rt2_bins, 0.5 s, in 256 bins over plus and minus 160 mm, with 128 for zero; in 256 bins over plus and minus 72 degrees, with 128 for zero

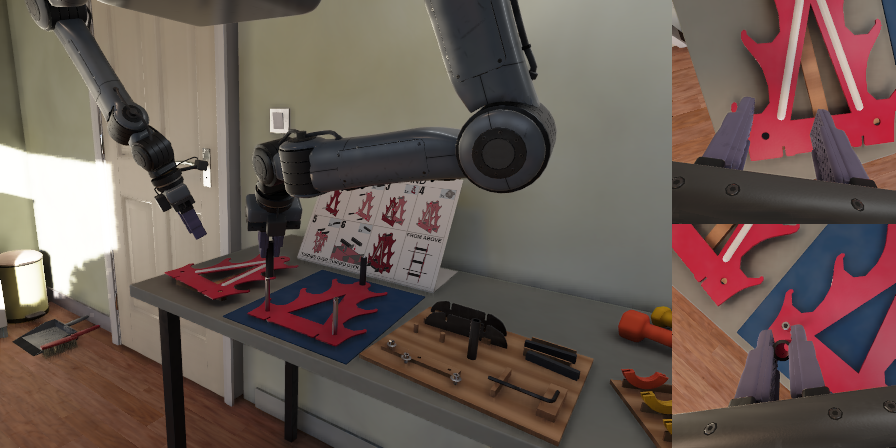R 196 65 150, 32 38 -87, 77 -64 0, 15. L 255 354 127, 38 -18 -91, -43 -90 0, 52. Base. Camera -415 -477 400, 82 52 -24, 54 -84 4

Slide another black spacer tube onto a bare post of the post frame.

0 140 142 119 129 128 128 223 128 128 128 128 128 128 113 128 128 128
